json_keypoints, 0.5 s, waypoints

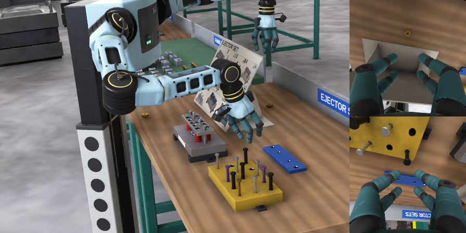R 479 -219 944, 24 24 -94, -71 70 0, 23, tips 19 -19 131, 19 20 131, -19 20 131, -19 -20 131. L 459 358 1071, -7 -5 -100, 65 -76 0, 36, tips 19 26 131, 19 -26 131, -19 -26 131, -19 26 131. Base. Camera 702 -1615 1521, -29 90 -34, 96 28 -8
{"right": {"points": [450.5, -247.8, 1056.4, 494.3, -233.5, 943.6, 463.9, -203.6, 943.6], "thumb": [18.6, -19.3, 131.2], "index": [18.6, 19.6, 131.3], "middle": [-18.6, 19.6, 131.3], "ring": [-18.6, -19.6, 131.3]}, "left": {"points": [467.1, 364.3, 1190.7, 477.2, 336.9, 1071.0, 441.1, 379.1, 1071.2], "thumb": [18.8, 25.9, 130.9], "index": [18.6, -25.9, 131.1], "middle": [-18.6, -25.7, 131.1], "ring": [-18.6, 26.0, 131.1]}, "base": [0.0, 0.0, 0.000]}

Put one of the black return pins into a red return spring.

{"right": {"points": [450.1, -249.7, 1021.3, 493.8, -235.2, 908.5, 463.5, -205.4, 908.5], "thumb": [18.6, -18.7, 131.2], "index": [18.6, 19.2, 131.4], "middle": [-18.6, 19.2, 131.4], "ring": [-18.6, -19.9, 131.4]}, "left": {"points": [467.3, 364.4, 1190.3, 477.4, 336.9, 1070.6, 441.3, 379.1, 1070.8], "thumb": [18.8, 26.1, 131.6], "index": [18.6, -26.2, 131.5], "middle": [-18.6, -26.1, 131.5], "ring": [-18.6, 25.6, 131.4]}, "base": [0.0, -0.1, 0.000]}
